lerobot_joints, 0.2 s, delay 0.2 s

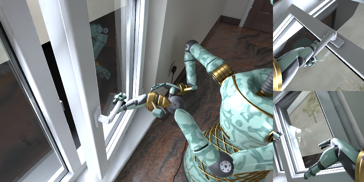R joints 139 77 -39 138 -81 91 26, 318 -259 454, 80 57 -19, 60 -70 38, 81, tips 13 -10 103, 18 89 104, 3 90 105. L joints 77 -3 124 76 13 51 44, 567 -106 667, 73 -44 52, -46 25 85, 0, tips 53 -84 61, 19 -41 62, 4 -41 57. Torso joints 165. Camera 621 327 1065, -22 -71 -67, -97 25 4
{"right_j1.pos": 139.2, "right_j2.pos": 77.0, "right_j3.pos": -38.8, "right_j4.pos": 138.1, "right_j5.pos": -80.8, "right_j6.pos": 91.4, "right_j7.pos": 25.6, "right_grip.pos": 100, "right_thumb_x.pos": 12.6, "right_thumb_y.pos": -10.3, "right_thumb_z.pos": 103.3, "right_index_x.pos": 17.8, "right_index_y.pos": 89.0, "right_index_z.pos": 104.3, "right_middle_x.pos": 3.4, "right_middle_y.pos": 89.6, "right_middle_z.pos": 105.3, "left_j1.pos": 77.5, "left_j2.pos": -3.0, "left_j3.pos": 124.2, "left_j4.pos": 76.2, "left_j5.pos": 12.8, "left_j6.pos": 50.6, "left_j7.pos": 43.7, "left_grip.pos": 0, "left_thumb_x.pos": 53.4, "left_thumb_y.pos": -84.2, "left_thumb_z.pos": 61.4, "left_index_x.pos": 18.6, "left_index_y.pos": -41.3, "left_index_z.pos": 61.9, "left_middle_x.pos": 4.3, "left_middle_y.pos": -41.2, "left_middle_z.pos": 57.1, "t1.pos": 165.1}

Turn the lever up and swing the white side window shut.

{"right_j1.pos": 139.1, "right_j2.pos": 77.1, "right_j3.pos": -38.8, "right_j4.pos": 137.9, "right_j5.pos": -80.9, "right_j6.pos": 91.5, "right_j7.pos": 25.7, "right_grip.pos": 100, "right_thumb_x.pos": 12.6, "right_thumb_y.pos": -10.3, "right_thumb_z.pos": 103.3, "right_index_x.pos": 17.8, "right_index_y.pos": 89.0, "right_index_z.pos": 104.3, "right_middle_x.pos": 3.4, "right_middle_y.pos": 89.6, "right_middle_z.pos": 105.3, "left_j1.pos": 87.2, "left_j2.pos": -10.5, "left_j3.pos": 120.5, "left_j4.pos": 45.6, "left_j5.pos": 37.2, "left_j6.pos": 28.2, "left_j7.pos": 23.5, "left_grip.pos": 0, "left_thumb_x.pos": 53.8, "left_thumb_y.pos": -80.5, "left_thumb_z.pos": 66.8, "left_index_x.pos": 18.6, "left_index_y.pos": -40.5, "left_index_z.pos": 57.2, "left_middle_x.pos": 4.3, "left_middle_y.pos": -42.3, "left_middle_z.pos": 52.1, "t1.pos": 165.5}
